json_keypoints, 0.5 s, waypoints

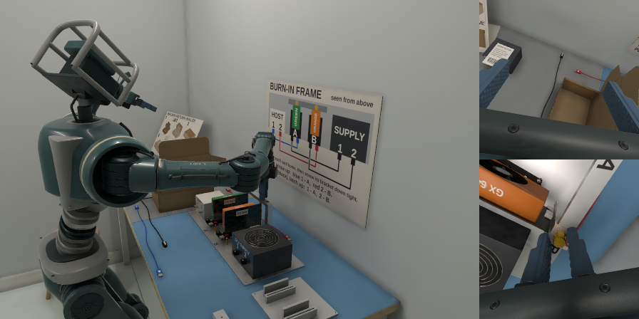R 564 -163 158, -1 -1 -100, 84 54 -1, 20. L 365 394 429, 86 2 -51, 3 -100 1, 110. Base. Camera -177 -1036 669, 56 77 -31, 81 -59 0
{"right": {"points": [565.3, -162.0, 277.9, 547.6, -173.6, 158.1, 581.2, -152.1, 157.7]}, "left": {"points": [261.7, 391.1, 490.0, 367.0, 329.1, 429.2, 362.6, 459.0, 428.0]}, "base": [0.0, 0.0, 0.000]}

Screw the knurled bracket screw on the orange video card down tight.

{"right": {"points": [565.6, -162.5, 278.4, 566.8, -182.9, 158.5, 562.5, -143.2, 158.4]}, "left": {"points": [261.7, 391.0, 490.0, 367.0, 329.0, 429.3, 362.6, 458.9, 428.1]}}
